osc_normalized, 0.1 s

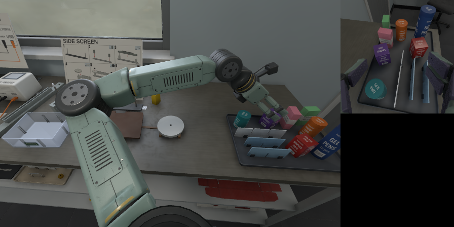R 624 -336 183, 7 -80 -60, -100 -9 0, 103. Base. Head 0 44. Camera 238 0 509, 72 0 -69, 0 -100 0

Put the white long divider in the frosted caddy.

[-0.011, -0.028, -0.109, -0.016, 0.000, -0.077, -0.13, 0.000, 0.000, 0.000, 0.000, 0.000]
